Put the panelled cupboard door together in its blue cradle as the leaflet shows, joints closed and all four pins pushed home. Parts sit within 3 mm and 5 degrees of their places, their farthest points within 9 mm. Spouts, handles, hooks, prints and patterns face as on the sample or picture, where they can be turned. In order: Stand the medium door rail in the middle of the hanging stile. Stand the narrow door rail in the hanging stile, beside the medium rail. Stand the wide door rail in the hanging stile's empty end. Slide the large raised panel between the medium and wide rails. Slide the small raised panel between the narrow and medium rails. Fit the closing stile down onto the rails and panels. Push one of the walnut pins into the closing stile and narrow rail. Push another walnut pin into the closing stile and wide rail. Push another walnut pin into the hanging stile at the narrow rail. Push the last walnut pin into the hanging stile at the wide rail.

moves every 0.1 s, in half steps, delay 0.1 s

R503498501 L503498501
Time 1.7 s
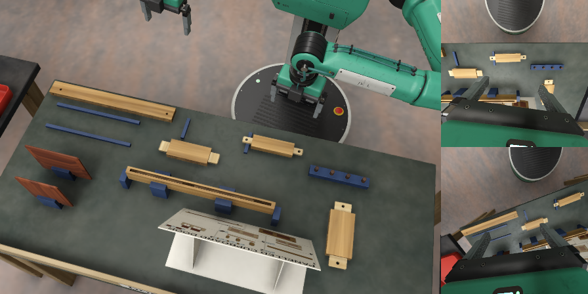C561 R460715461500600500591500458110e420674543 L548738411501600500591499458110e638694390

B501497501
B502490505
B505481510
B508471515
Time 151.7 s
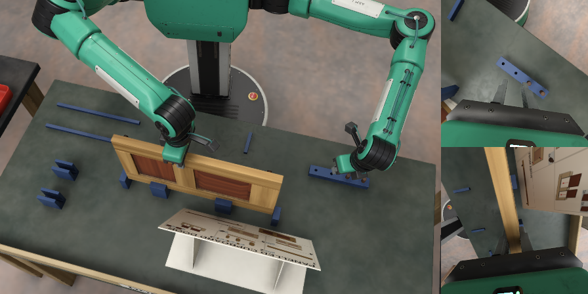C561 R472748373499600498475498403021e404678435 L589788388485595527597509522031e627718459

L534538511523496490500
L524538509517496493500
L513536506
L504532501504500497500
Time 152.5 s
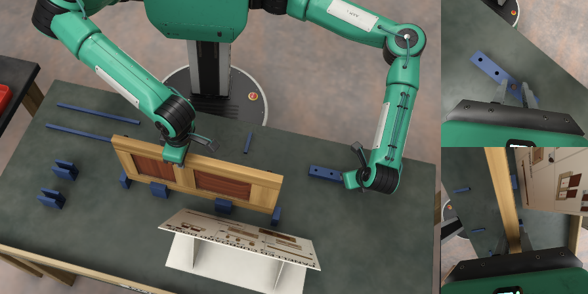C561 R472748373499600498475498403021e404678436 L597802390490588546596498526031e622722451

hold
hold
L498498502500500500469
R498514502
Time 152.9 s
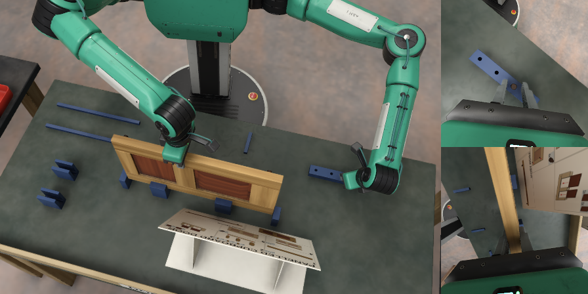C561 R472748373499600498475498403021e404678436 L597802390490588546596498526031e622722451

hold
hold
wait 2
L498492500
L498486500
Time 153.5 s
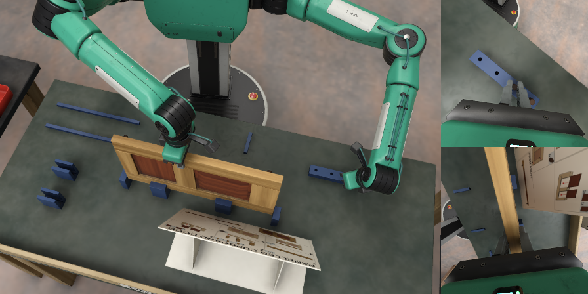C561 R472748373499600498475498403021e404678436 L597802390489588546596498526011e622722451

L498474500
L498466502
L490460501498500500500
L480460503496500503500e503484508
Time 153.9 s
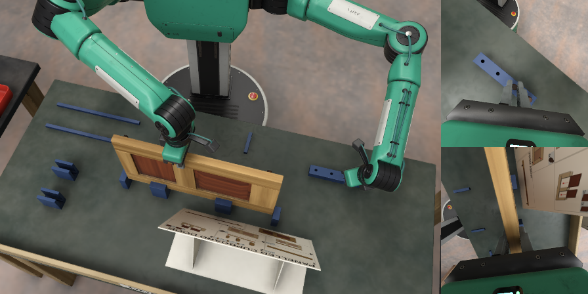C561 R472748373499600498475498403021e404678436 L597797391490589545596498527011e623721452

L462464504490502503500e506482511
L446474504484504504500e508488515
L428484505481504507500e508494513
L416490507477504508500
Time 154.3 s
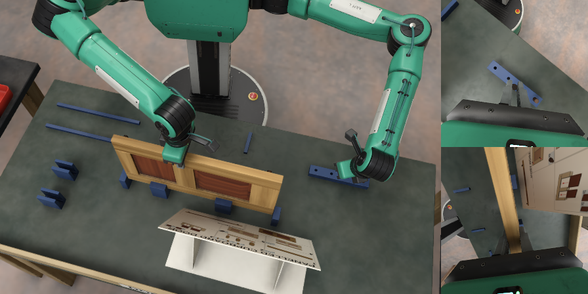C561 R472748373499600498475498403021e404678435 L588790391488592538597503525011e625718455

L404496506475506508500
L396500508473508508500
L392502506471508508500e497498496
L390500507469506507500e495494493
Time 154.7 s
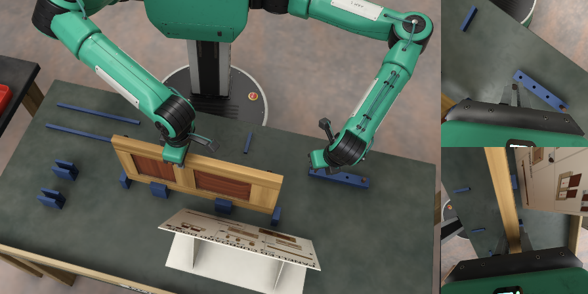C561 R472748373499600498475498403021e404678435 L568790392485597520598512519011e626718457

L390498507469506507500e490494485
L388498507469508507500e485492478
L390498507468508505500
L390498507468508503500
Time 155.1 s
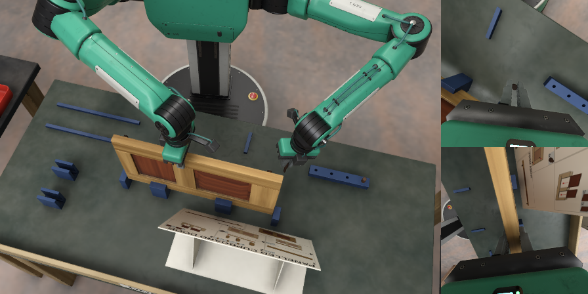C561 R472748373499600498475498403021e404678435 L545790393481598499598519510011e624716454

L390498507468508503500
L390498507468508503500
L390498508468508503500e449490443
L390496508468506503500e436488437
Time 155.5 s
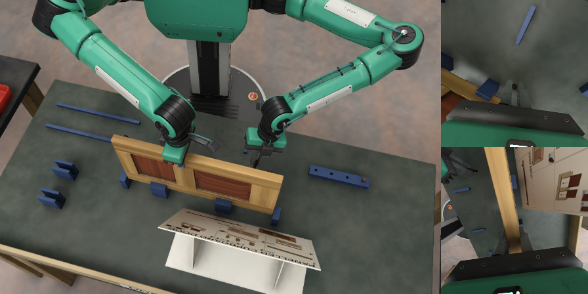C561 R472748373499600498475498403021e404678435 L522790395479595477598522499011e617715445

L390494508468506501500
L392496510469506499500
L390496510467506499500
L392494508467506499500e397510433
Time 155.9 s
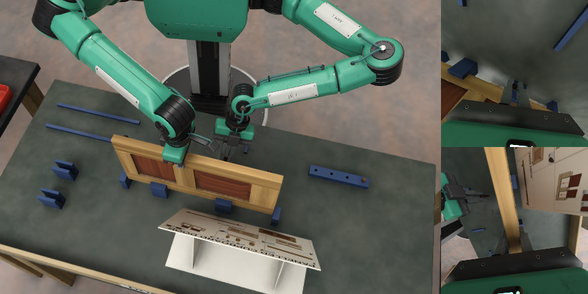C561 R472748373499600498475498403021e404678435 L499790396478587457597520490011e602714431

L390494510467506497500e385508434
L390494510467506497500e378512442
L391494512467504497500e369516449
L393492512467504495500e364514458
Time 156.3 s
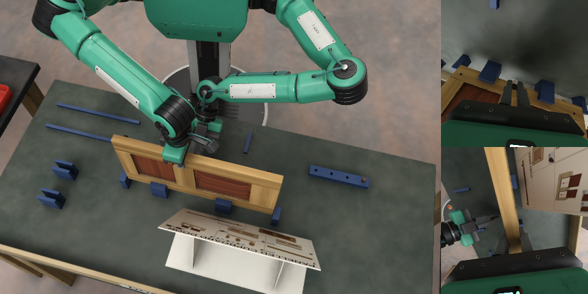C561 R472748373499600498475498403021e404678435 L476789398477575438597515482011e578716417

L394492510469504495500e360516471
L396496508469502495500e365518480
L401498503471502494500e371518491
L407498498473502496500e385514499
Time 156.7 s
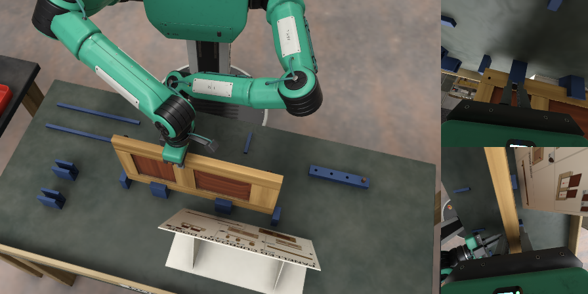C561 R472748373499600498475498403021e404678435 L454787400478560423597506477011e549719411

L420502492477502497500e406512504
L439504487483502496500
L461506484490500498500
L478504487494500499500
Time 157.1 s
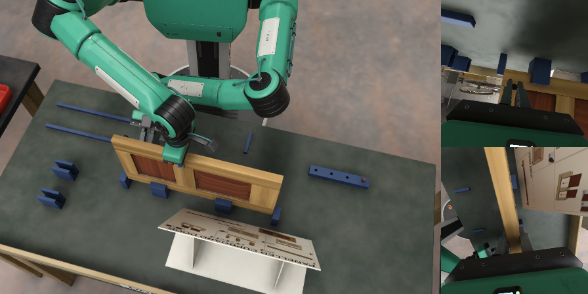C561 R472748373499600498475498403021e404678435 L438788397479548415597500476011e528722411

L491502493
hold
hold
hold
hold
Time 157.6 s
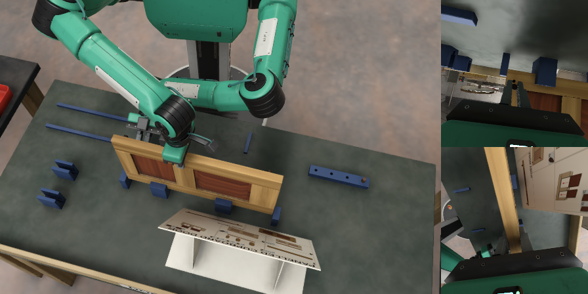C561 R472748373499600498475498403021e404678435 L436789396479547414597499476011e525723411

hold
L502500500
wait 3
L500502500
L498506498502500500500
L497510494
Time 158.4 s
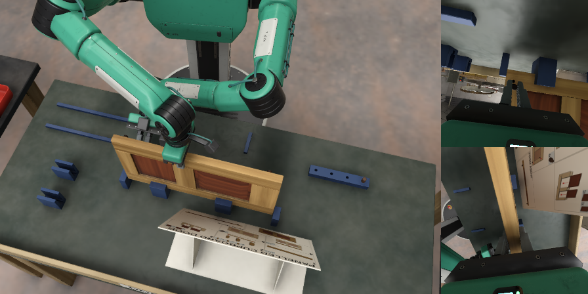C561 R472748373499600498475498403021e404678435 L436789396479547414597499476011e525723411

L497512492504500499500
L498510488
L498504488
L498502488
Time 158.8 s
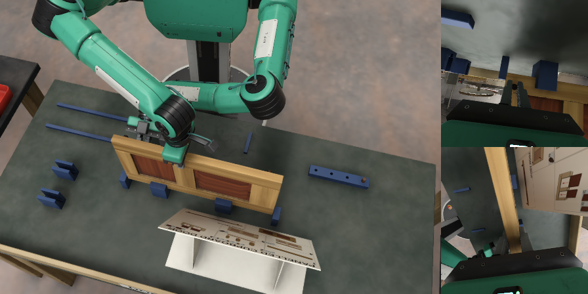C561 R472748373499600498475498403021e404678435 L436791394479549415597500476011e526725411

L497500490
L499500492e500494500
hold
L499500492
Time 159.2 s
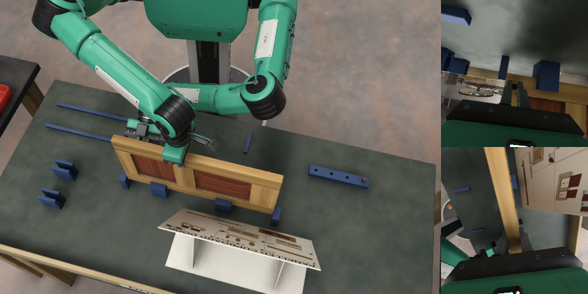C561 R472748373499600498475498403021e404678435 L435792392479549415597500476011e526725411

hold
hold
L499500494500500500510
hold
hold
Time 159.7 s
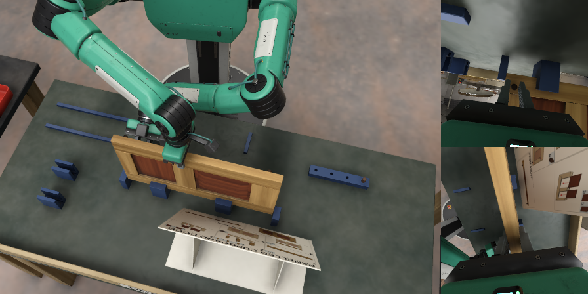C561 R472748373499600498475498403021e404678435 L435792392479549415597500476021e526724411

L500498500
hold
L501500510
L505502521498502500500
L508502529496502501500
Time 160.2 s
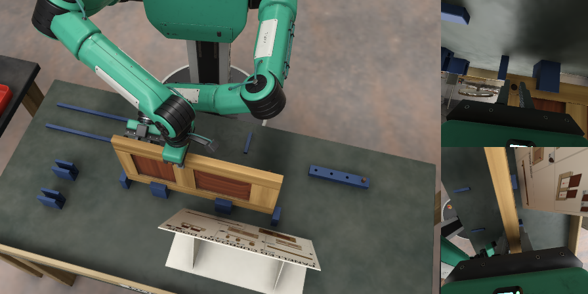C561 R472748373499600498475498403021e404678435 L436792393479549415597500476021e526724411

L508502527496500501500
L505502519
hold
L501500504
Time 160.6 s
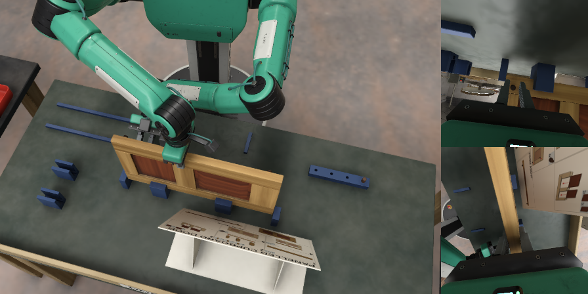C561 R472748373499600498475498403021e404678435 L437792397478547415597500475021e525726411

hold
L500500502500500500479
hold
hold
L500498500
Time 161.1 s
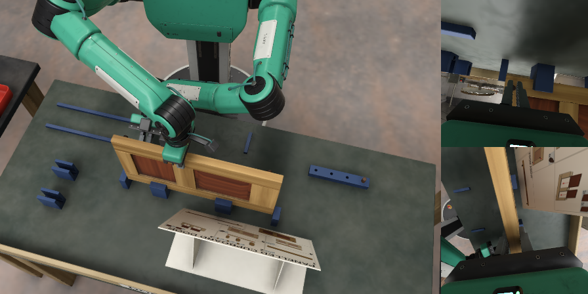C561 R472748373499600498475498403021e404678435 L437793397478547415597499475000e525726411

hold
L497498496
L497498492500498500500e496494501
L496498488
L496500486498500500500
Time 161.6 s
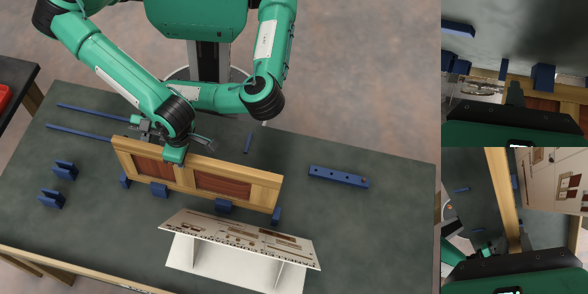C561 R472748373499600498475498403021e404678435 L437792396479547414597500476000e525725411

L497500480
L498500470496498501500
L496500462
L496502458
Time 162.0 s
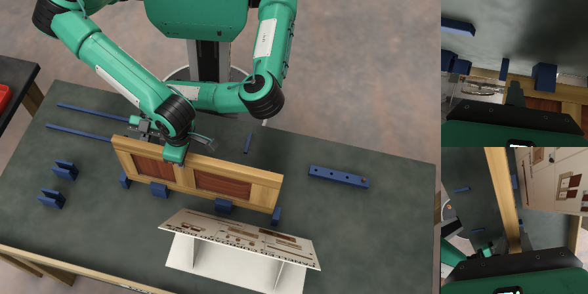C561 R472748374499600498475498403021e404678435 L436792396479547414597499475000e525725411

L495500456
L495500454e504494499
L494500458
L496498458
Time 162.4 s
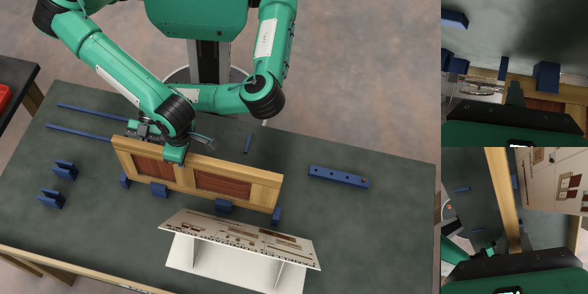C561 R472748374499600498475498403021e404678435 L435793392479547414597499475000e525725411

L498498458496496501500
hold
L499498464
L498500472496498501500
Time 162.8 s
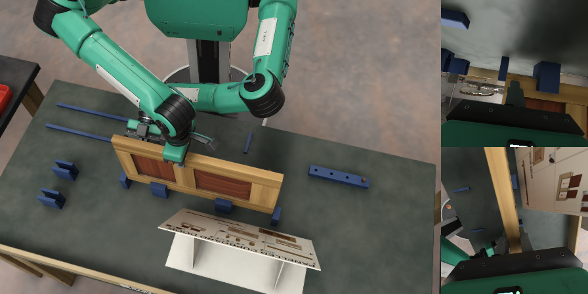C561 R472748374499600498476497403021e405678435 L435793392479547414597499476000e525725411

L499500482498498500500
L500500490
L501500492
L499500492498500500500
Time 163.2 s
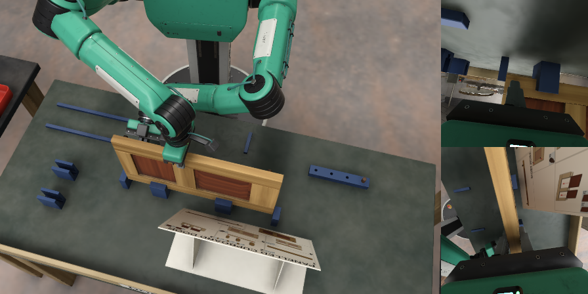C561 R472748373499600498476498403021e404678435 L436793392479547414597499476000e525726411

hold
hold
R498510502 L506498499500500500531
R498508502 L513498506502500500500
R500504502 L531500518506500499500e526488496
